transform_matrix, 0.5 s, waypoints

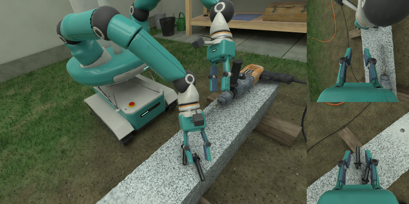R 722 -157 335, 53 -38 -76, -58 -81 0, 40. L 672 11 479, 37 -52 -77, -86 13 -50, 34. Camera 865 -382 762, -65 45 -61, 65 74 -15
right matrix: 0.616 -0.580 0.533 0.722 -0.440 -0.815 -0.379 -0.157 0.654 -0.001 -0.757 0.335; gripper: 0.040
left matrix: -0.358 -0.858 0.368 0.672 -0.844 0.129 -0.520 0.011 0.399 -0.497 -0.771 0.479; gripper: 0.034

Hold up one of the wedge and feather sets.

right matrix: 0.612 -0.581 0.536 0.737 -0.439 -0.814 -0.381 -0.166 0.658 -0.003 -0.753 0.287
left matrix: -0.358 -0.858 0.368 0.672 -0.844 0.129 -0.521 0.011 0.399 -0.497 -0.770 0.479
